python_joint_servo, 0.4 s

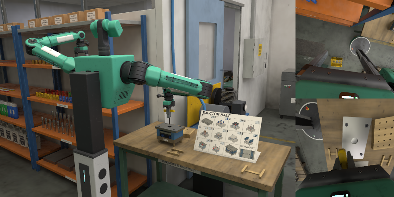R joints 65 46 -85 114 -110 85 -30, 492 -186 236, -2 1 -100, 99 14 -1, 15. L joints 42 122 -18 120 125 -100 17, 301 504 643, 0 0 -100, 0 -100 0, 110. Torso joints 866. Base. Camera -1069 -1122 773, 79 57 -22, 58 -82 -4
right.servo_j([1.132, 0.799, -1.480, 1.982, -1.924, 1.481, -0.529])
right.gripper.move(0.015)
left.servo_j([0.725, 2.137, -0.313, 2.097, 2.185, -1.746, 0.289])
left.gripper.move(0.110)
torso.move(0.866)
base.move(0.000, 0.000, 0.000)

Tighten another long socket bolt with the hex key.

right.servo_j([1.175, 0.873, -1.529, 1.996, -1.878, 1.430, -1.267])
right.gripper.move(0.000)
left.servo_j([0.725, 2.137, -0.316, 2.099, 2.183, -1.744, 0.290])
